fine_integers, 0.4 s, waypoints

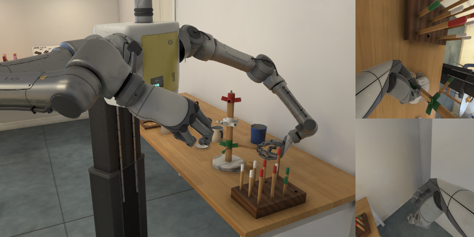R 466 -400 488, 5 64 -77, 100 -9 -1, 30, tips 15 28 134, 25 73 136, 7 74 135, -11 43 72. L 368 428 109, -97 -23 -4, -14 41 90, 0, tips 17 -42 133, 25 -54 135, 6 -63 135, -11 -43 62. Base. Camera 757 -937 731, -49 81 -33, 86 52 -1
46614,-39973,48786,-19041,-17416,-6880,2990,1482,2769,13387,2549,7347,13552,734,7411,13533,-1058,4301,7160,36828,42838,10912,10442,-12850,-6875,22,1724,-4220,13331,2547,-5447,13535,634,-6277,13463,-1100,-4275,6208,0,0,0

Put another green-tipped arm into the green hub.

46511,-40005,48818,-19040,-17415,-6883,3025,1439,2723,13377,2547,7346,13553,732,7422,13538,-1057,4300,7169,36040,42596,12912,11506,-14528,-6419,20,1901,-5005,13075,2426,-5260,13430,628,-5682,13187,-1102,-4267,6205,0,10,4
